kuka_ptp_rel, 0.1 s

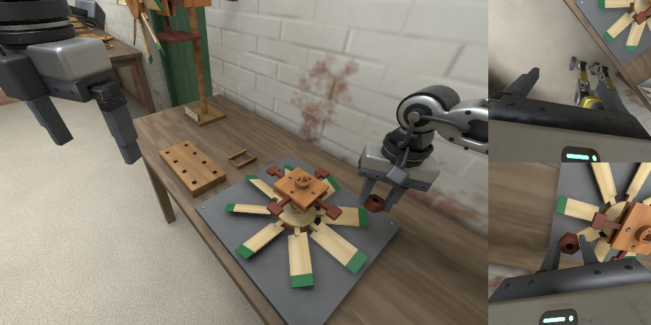R joints 90 30 -93 85 -89 87 -121, 498 -128 184, -1 0 -100, 7 100 0, 36. L joints 5 120 23 127 -50 92 -137, 278 294 377, 0 0 -100, 0 -100 0, 110. Torso joints 454. Base. Camera 121 29 538, 73 26 -63, 34 -94 0

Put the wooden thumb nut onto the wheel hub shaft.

R: PTP_REL {A1 0.40, A2 -5.09, A3 0.51, A4 -4.82, A5 0.43, A6 0.98, A7 -5.39}
R: GRIP(25.5)
L: PTP_REL {A1 0.05, A2 -0.04, A3 -0.02, A4 0.01, A5 -0.01, A6 0.03, A7 0.00}
